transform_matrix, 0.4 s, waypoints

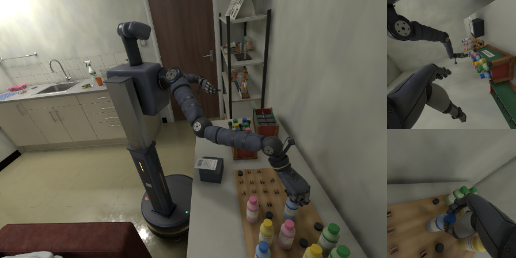R -234 -844 937, 0 0 -100, -47 -88 0, 21, tips 16 29 124, 24 65 125, 6 65 126, -10 40 63, -21 39 57. L 387 -332 1074, -4 -96 -28, 98 1 -18, 96, tips 15 12 123, 21 -106 124, 4 -106 125, -13 -107 122, -28 -104 102. Base. Camera -756 -765 1572, 73 42 -54, 42 -90 -13
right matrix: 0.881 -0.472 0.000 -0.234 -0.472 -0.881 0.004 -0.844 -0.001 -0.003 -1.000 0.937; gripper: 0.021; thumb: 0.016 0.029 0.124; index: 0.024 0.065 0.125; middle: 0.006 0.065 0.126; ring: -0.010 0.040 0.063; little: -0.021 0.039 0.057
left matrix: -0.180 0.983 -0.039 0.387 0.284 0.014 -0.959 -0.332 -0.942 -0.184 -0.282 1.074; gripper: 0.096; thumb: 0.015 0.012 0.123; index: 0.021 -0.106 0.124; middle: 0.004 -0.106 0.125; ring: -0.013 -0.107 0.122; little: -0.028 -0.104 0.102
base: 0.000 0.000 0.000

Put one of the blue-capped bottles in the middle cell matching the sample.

right matrix: 0.881 -0.472 0.000 -0.226 -0.472 -0.881 0.004 -0.842 -0.001 -0.004 -1.000 0.949; gripper: 0.006; thumb: 0.016 0.042 0.120; index: 0.023 0.059 0.123; middle: 0.006 0.057 0.122; ring: -0.010 0.040 0.058; little: -0.021 0.040 0.054
